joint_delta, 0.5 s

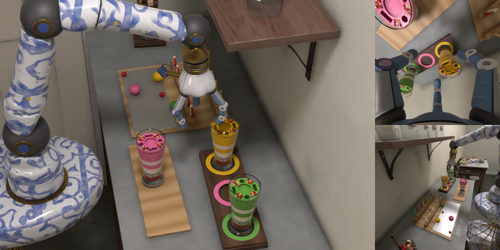R joints 8 9 5 99 0 68 -28, 484 -26 1048, 7 0 -100, 90 42 6, 88, tips 0 -52 146, 45 26 147, -45 26 146. Torso joints 482. Base. Camera 205 -1151 2053, 16 73 -67, 98 -21 0

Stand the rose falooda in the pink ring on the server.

R518333481698507502479501t500500500i501501500m500500500
